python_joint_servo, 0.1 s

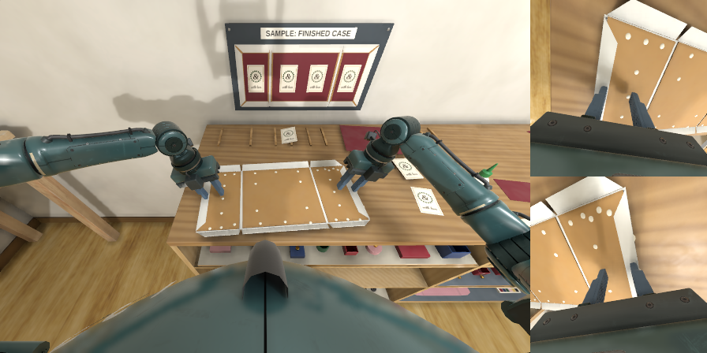R joints 40 42 -36 91 68 -97 26, 486 -251 23, 0 26 -96, 6 -96 -26, 41. L joints 80 46 -98 101 88 -64 58, 461 155 23, 3 -25 -97, 7 -96 25, 40. Torso joints 420. Base. Head 0 48. Camera 107 0 486, 67 0 -74, 0 -100 0
right.servo_j([0.703, 0.726, -0.621, 1.585, 1.184, -1.684, 0.454])
right.gripper.move(0.041)
left.servo_j([1.405, 0.802, -1.706, 1.755, 1.536, -1.118, 1.009])
left.gripper.move(0.040)
torso.move(0.420)
base.move(0.000, 0.000, 0.000)
head.move(0.001, 0.837)

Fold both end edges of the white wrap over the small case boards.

right.servo_j([0.707, 0.723, -0.621, 1.584, 1.189, -1.689, 0.457])
right.gripper.move(0.040)
left.servo_j([1.407, 0.802, -1.703, 1.755, 1.542, -1.121, 1.008])
head.move(-0.001, 0.837)
